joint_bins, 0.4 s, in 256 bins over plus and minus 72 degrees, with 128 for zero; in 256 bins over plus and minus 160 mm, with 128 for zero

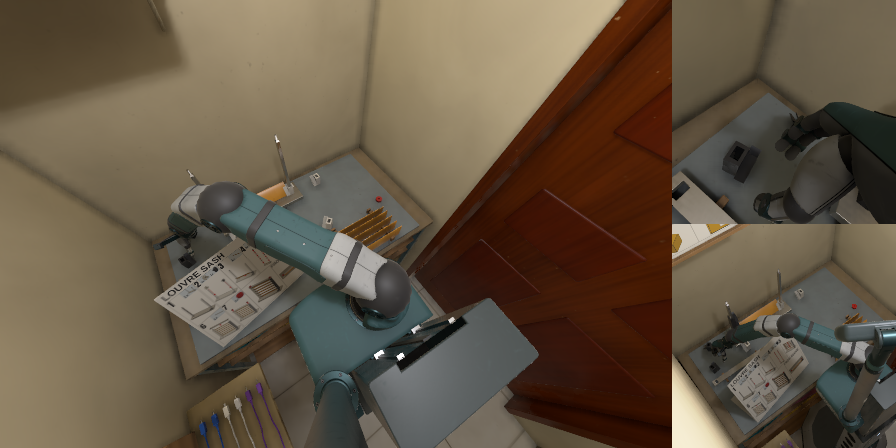R joints -38 66 69 14 32, 593 460 905, -22 23 -95, 96 22 -17, 51, tips 15 14 124, 24 80 125, 6 80 125. Torso joints 759. Base. Camera -1 141 1695, 45 -25 -86, -49 -87 0

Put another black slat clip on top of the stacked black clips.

127 132 122 131 128 137 128 128 128 128 128 128 128 128 128 128 128 128 128
